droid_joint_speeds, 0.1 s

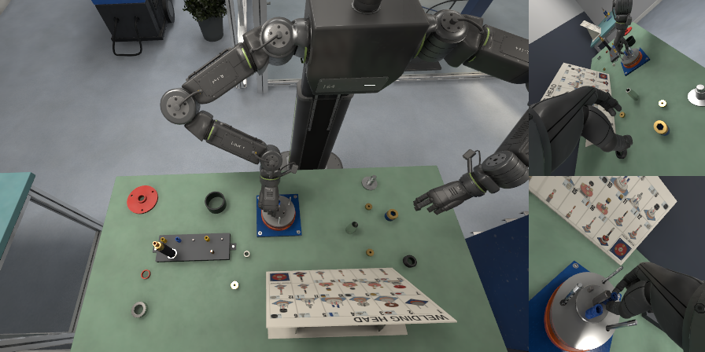R joints 53 66 -102 128 3 -64 97, 388 -233 82, 4 0 -100, 100 -8 4, 5, tips 12 28 105, 13 54 105, 6 38 53, -9 36 47, -18 35 43. L joints 73 71 -90 115 103 -47 -43, 425 217 201, 0 0 -100, -25 97 0, 43, tips 13 -12 104, 20 -68 105, 5 -67 105, -9 -34 56, -18 -32 50. Torso joints 765. Base. Camera 700 -251 936, -46 -1 -89, 3 100 -2

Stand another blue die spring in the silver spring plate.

[0.00, 0.00, 0.00, 0.00, 0.00, 0.00, 0.00, 0.86, 0.010, -0.036, -0.001, 0.001, 0.033, -0.001, 0.000, -0.005, 0.038, 0.003, 0.006, 0.016, 0.000, 0.000, 0.000, 0.00, 0.00, 0.00, 0.00, 0.00, 0.00, 0.00, 0.46, 0.000, 0.000, 0.000, 0.000, 0.000, 0.000, 0.000, 0.000, 0.000, 0.000, 0.000, 0.000, 0.000, 0.000, 0.000, 0.000, 0.000, 0.000, 0.00]
